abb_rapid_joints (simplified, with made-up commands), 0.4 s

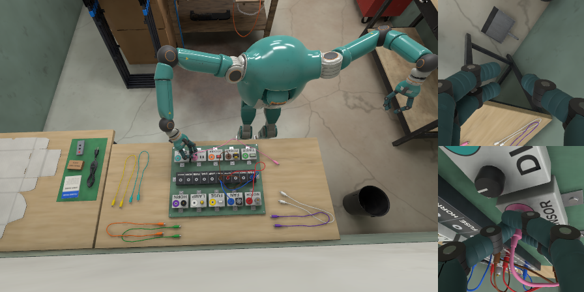R joints 36 119 -54 104 -19 36 -13, 420 -474 887, 39 41 -82, -87 44 -20, 0, tips 0 -4 143, 12 -1 144, -12 16 147. L joints 125 147 -87 119 106 -90 -149, 276 542 1063, 33 -1 -94, 81 51 28, 21, tips 0 19 146, 12 -18 147, -12 -18 147. Torso joints 432. Base. Camera 802 -335 1951, -38 1 -93, 4 100 -1
T_ROB_R: MoveAbsJ [35.9,119.0,-53.6,103.5,-19.4,36.0,-13.0], v10, fine, tool0;
T_ROB_R: g_MoveTo 0.0;
T_ROB_R: Set_thumb [0.0,-4.3,142.6];
T_ROB_R: Set_index [11.5,-0.8,143.6];
T_ROB_R: Set_middle [-11.5,16.1,146.8];
T_ROB_L: MoveAbsJ [125.1,146.6,-87.2,119.4,106.0,-89.5,-148.9], v10, fine, tool0;
T_ROB_L: g_MoveTo 20.5;
T_ROB_L: Set_thumb [0.0,19.4,145.6];
T_ROB_L: Set_index [11.5,-18.4,146.5];
T_ROB_L: Set_middle [-11.5,-18.1,146.7];
Set_torso [432.2];
Set_base [0.0,0.0,0.0];

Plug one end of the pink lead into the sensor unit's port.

T_ROB_R: MoveAbsJ [34.6,117.2,-52.5,103.4,-22.7,34.4,-10.9], v30, fine, tool0;
T_ROB_R: g_MoveTo 0.1;
T_ROB_R: Set_thumb [0.0,19.9,126.2];
T_ROB_R: Set_index [11.5,-17.3,133.1];
T_ROB_R: Set_middle [-11.5,-11.7,134.0];
T_ROB_L: MoveAbsJ [125.1,146.3,-87.1,119.4,106.0,-89.6,-148.6], v10, fine, tool0;
T_ROB_L: g_MoveTo 20.6;
T_ROB_L: Set_thumb [0.0,19.3,145.7];
T_ROB_L: Set_index [11.5,-18.5,147.0];
T_ROB_L: Set_middle [-11.5,-18.0,147.3];
Set_base [-0.1,0.0,0.0];
